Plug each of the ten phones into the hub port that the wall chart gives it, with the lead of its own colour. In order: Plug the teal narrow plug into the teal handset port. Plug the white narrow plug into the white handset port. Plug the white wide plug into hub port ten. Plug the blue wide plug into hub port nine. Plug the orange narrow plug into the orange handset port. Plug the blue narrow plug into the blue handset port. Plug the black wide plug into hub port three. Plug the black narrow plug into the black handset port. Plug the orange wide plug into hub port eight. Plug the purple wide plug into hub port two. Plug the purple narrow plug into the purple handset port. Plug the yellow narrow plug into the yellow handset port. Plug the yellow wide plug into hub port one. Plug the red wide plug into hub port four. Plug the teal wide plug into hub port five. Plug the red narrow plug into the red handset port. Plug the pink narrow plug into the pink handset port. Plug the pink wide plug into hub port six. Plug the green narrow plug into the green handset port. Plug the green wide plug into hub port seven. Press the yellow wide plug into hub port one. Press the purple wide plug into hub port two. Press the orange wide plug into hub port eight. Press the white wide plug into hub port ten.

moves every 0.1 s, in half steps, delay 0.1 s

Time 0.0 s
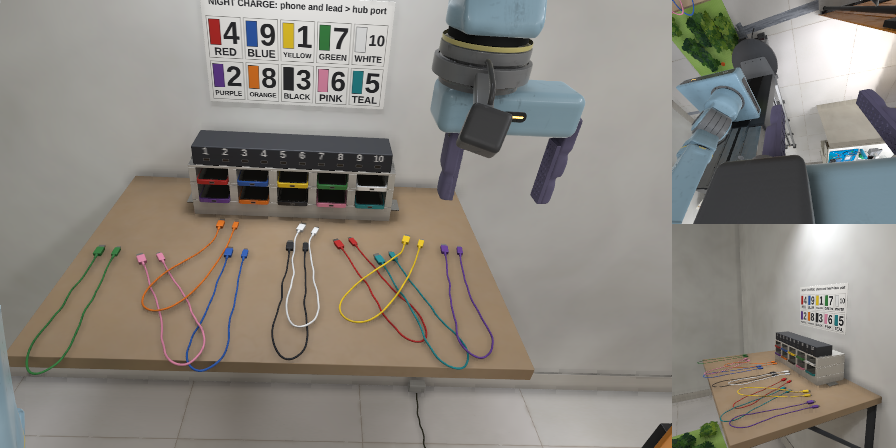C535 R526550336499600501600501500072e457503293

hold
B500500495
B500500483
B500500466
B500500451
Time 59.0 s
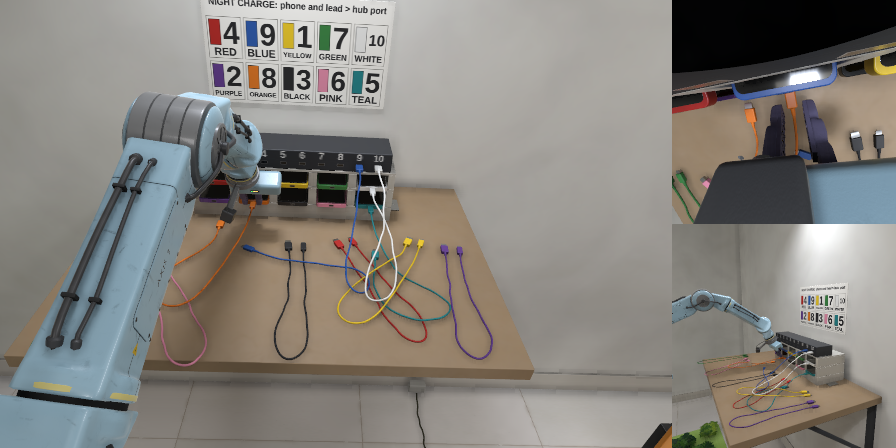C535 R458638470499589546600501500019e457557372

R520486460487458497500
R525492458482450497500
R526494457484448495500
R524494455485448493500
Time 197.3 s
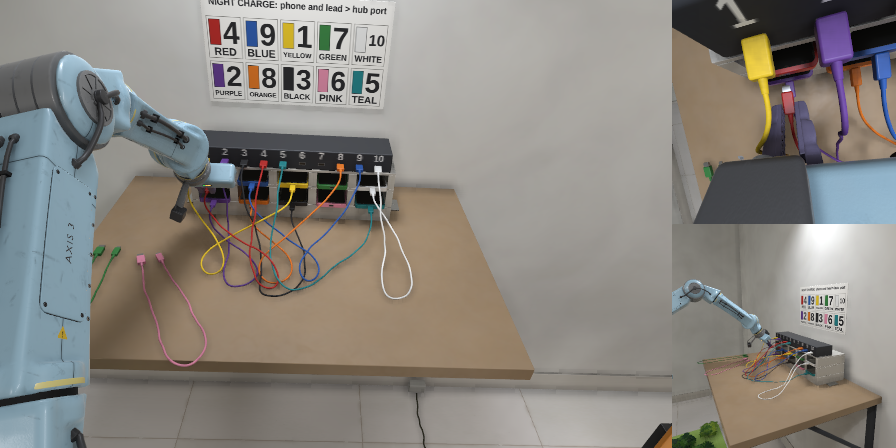C535 R436629466499579561600501500011e428547366

R501502508
R504502518
R503500520
R501498516
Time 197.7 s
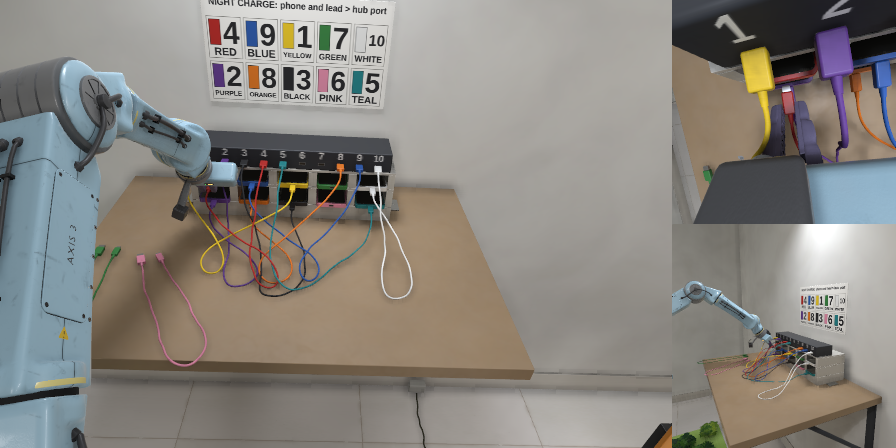C535 R436629469499579561600501500011e428549367

R500500513
R499500517
R501500521
R501500521
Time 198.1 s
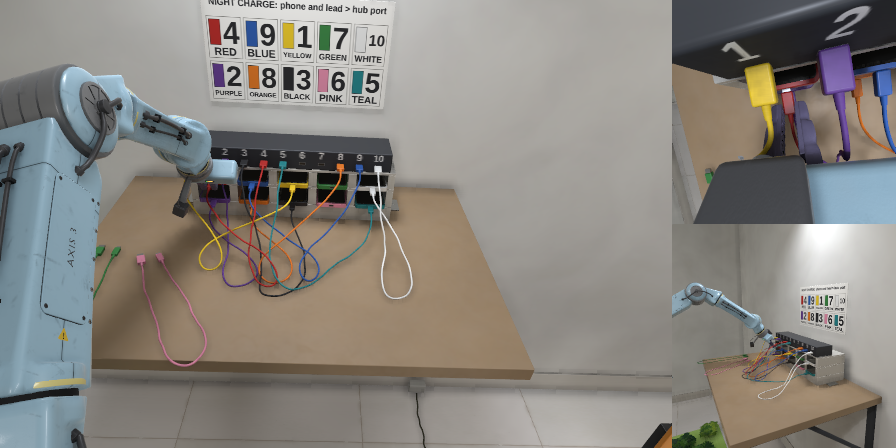C535 R436629471499580561600501500011e428551368

R502500517
hold
hold
R501500508
R502500501503500500510
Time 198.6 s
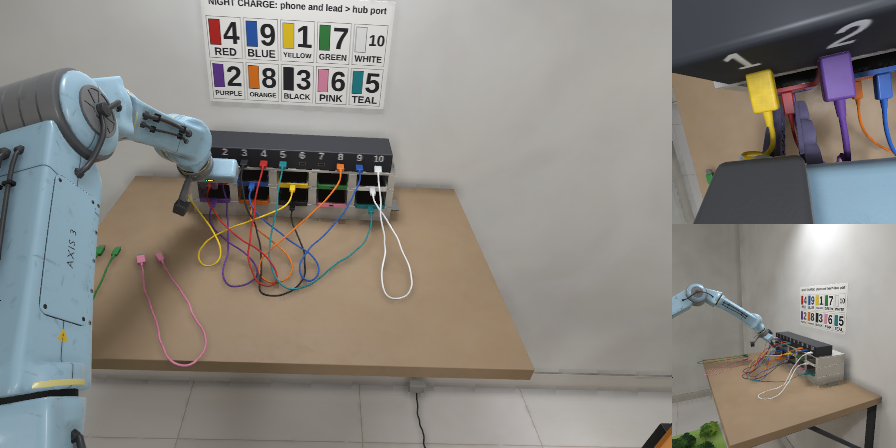C535 R436629471499580560600501499011e427552369

R501500498503500500508
hold
hold
R500498500
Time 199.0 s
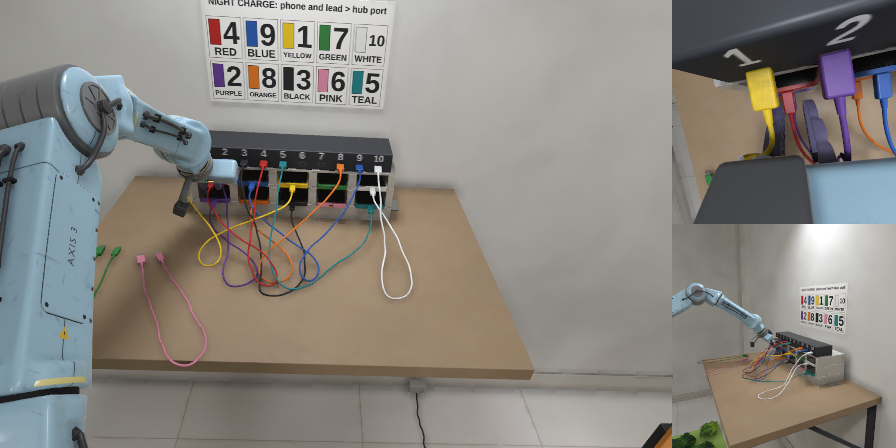C535 R436629471500579561600501499019e427551368

R498490493
R497474485
R497448480499498502500
R499428479497496500500
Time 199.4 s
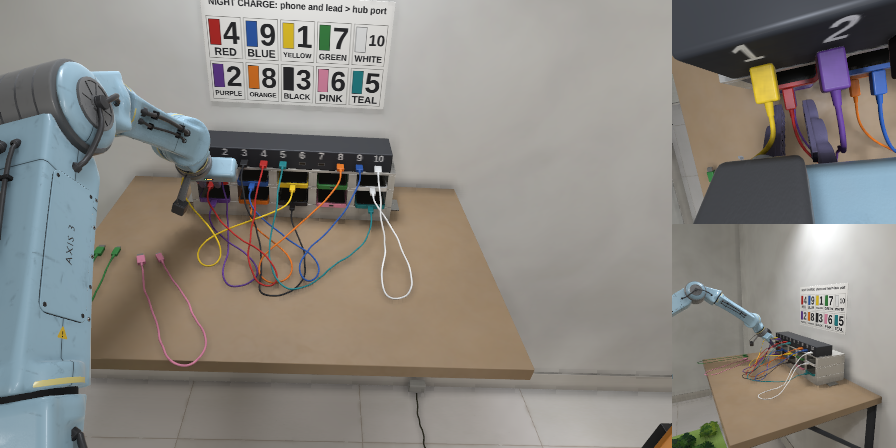C535 R436627469500579561600501499019e427549366

R496428472491492498500
R491442463486486499500
R487470442478478499500
R485494418472470496500
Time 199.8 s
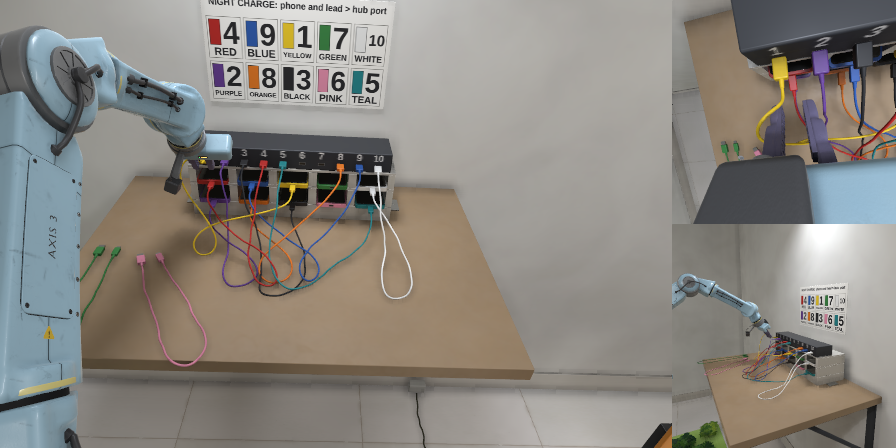C535 R435614464497582558600501504019e428539360

R482514408469466494500
R482528408466464492500
R484540412469464488500e495488486
R483546417471466488500e489494489
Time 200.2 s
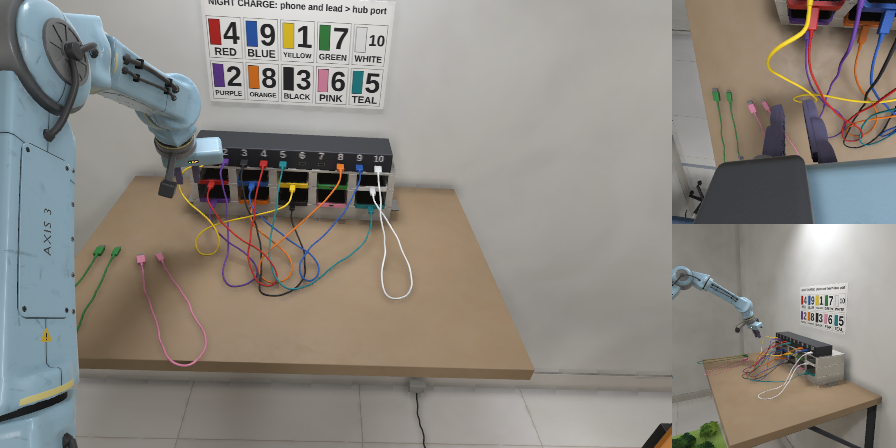C535 R431614444488593535596501530019e431532353

R486546426476472489500
R490542441480478490500
R492532461485484493500
R494520475491490495500
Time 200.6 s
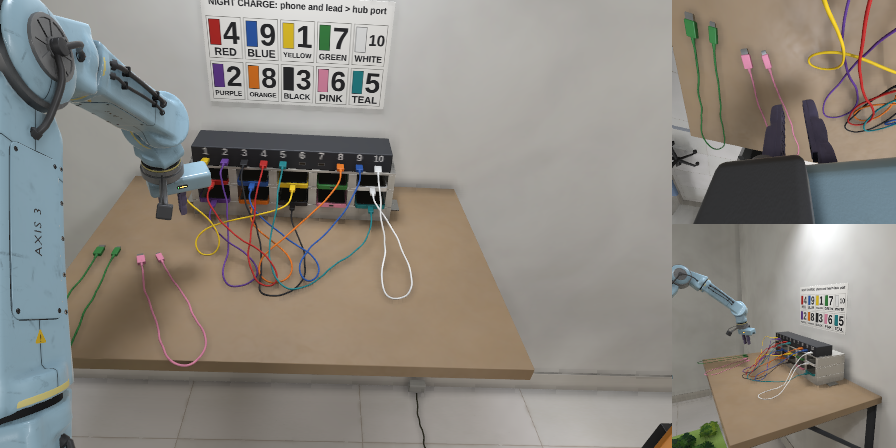C535 R428623429491598516587500549019e428531351

R499510489
R500502497498498499500
R500500500
hold
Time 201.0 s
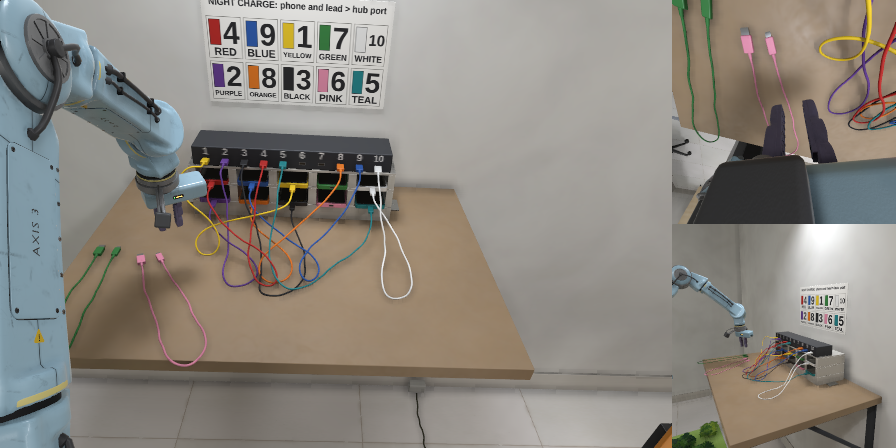C535 R427626425492599511585501553019e428531352

hold
hold
R501500496508500506500
R500500490516500512500
R501500483527500518500
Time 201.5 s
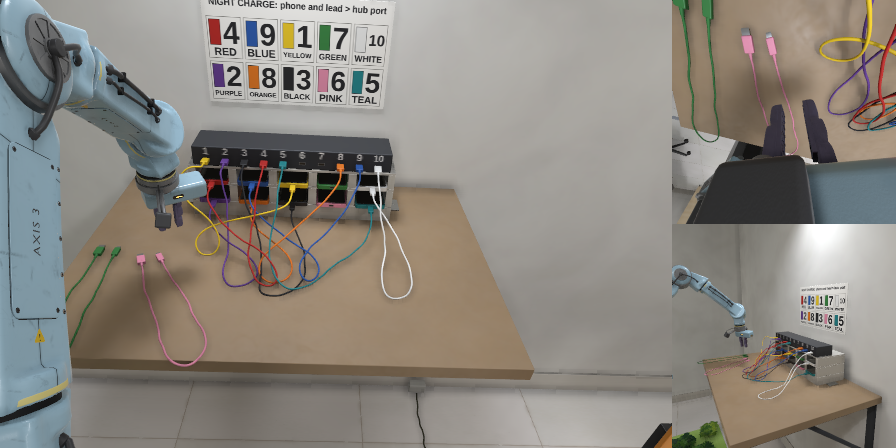C535 R426626425491599513584501554019e429530351

R497502478533500523500
R500500477530500520500
R503498482522500514500e556480483
R499500489517500511500
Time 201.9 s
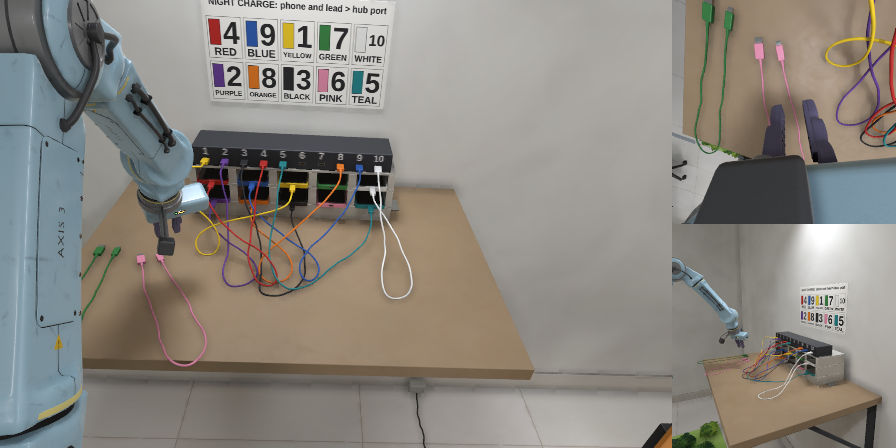C535 R427626421477591533584501554019e441523345

R499502489515500509500
R501502488514500511500
R499504492513500510500
R497512498512500507500
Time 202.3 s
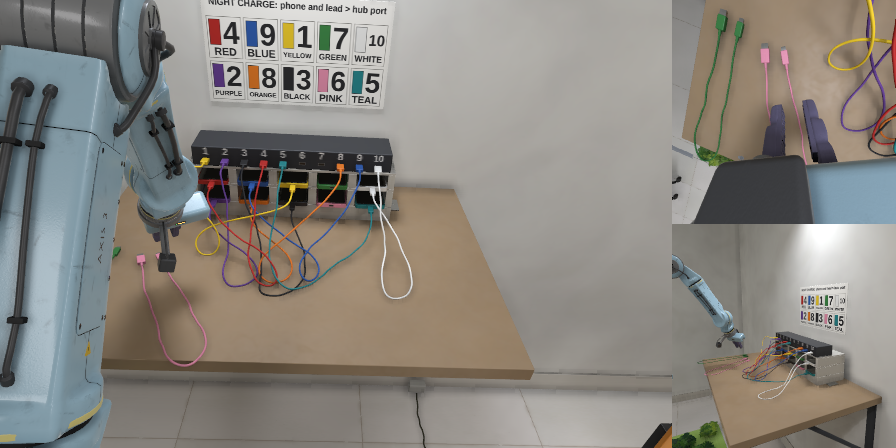C535 R426626418471585544584501554019e455522343

R491520505512500507500
R485534519508500506500
R477550533
R470562540
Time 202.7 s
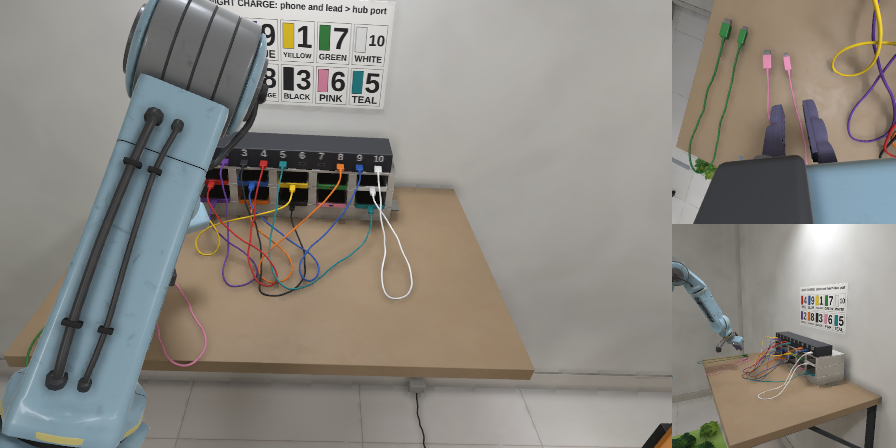C535 R425631420467579551584500554019e473530348

R472564539
R475562539
R476558537
R481544528e496550535
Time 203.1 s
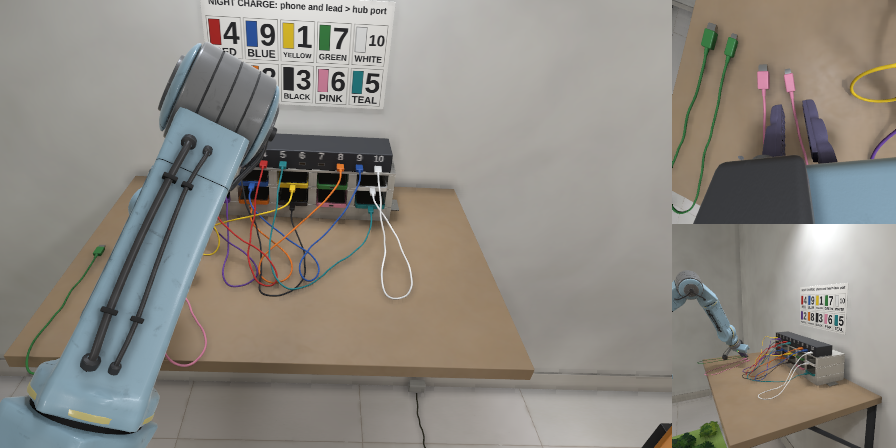C535 R419644428467579551584501554019e473544361

R487528517
R493516510
R495508506
hold
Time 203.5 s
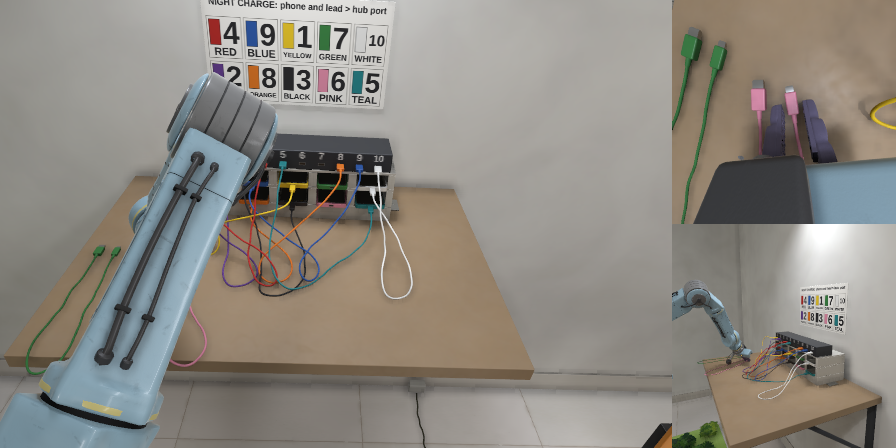C535 R416651433466579551584501554019e472552366

R499506504500500500481
hold
hold
hold
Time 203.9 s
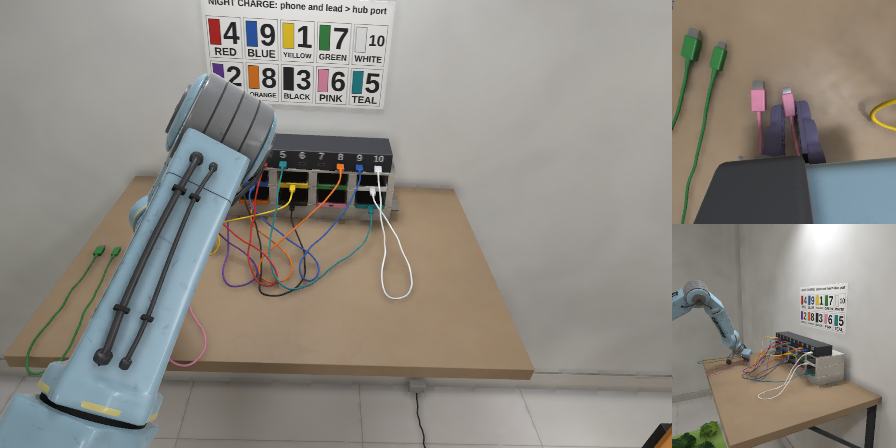C535 R416651433466579551584501554012e472552366

R499506502
hold
hold
R504492495497500498500
